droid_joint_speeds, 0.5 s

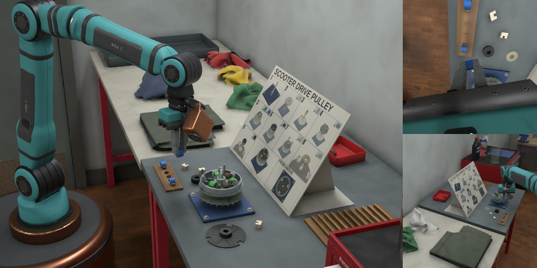R joints 24 5 96 -4 80 19, 640 -278 116, -5 -5 -100, 68 73 -7, 15. Base. Camera 942 -1606 786, -16 89 -42, 98 17 -1

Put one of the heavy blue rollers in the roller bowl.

[0.01, 0.26, -0.39, -0.20, -0.03, -1.10, 1.00, 0.000, 0.000, 0.000]
